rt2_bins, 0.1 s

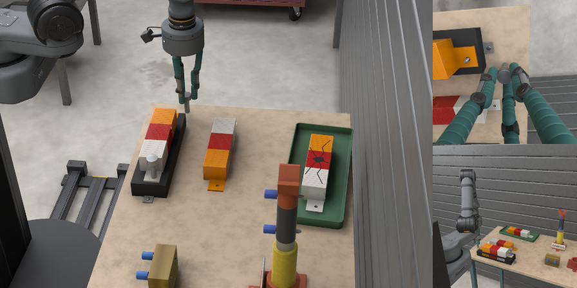R 464 123 67, 0 0 -100, -63 77 0, 24. Base. Camera 771 -1343 1084, -12 78 -62, 99 14 -2

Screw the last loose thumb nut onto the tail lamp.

0 127 125 132 128 129 161 228 128 128 128
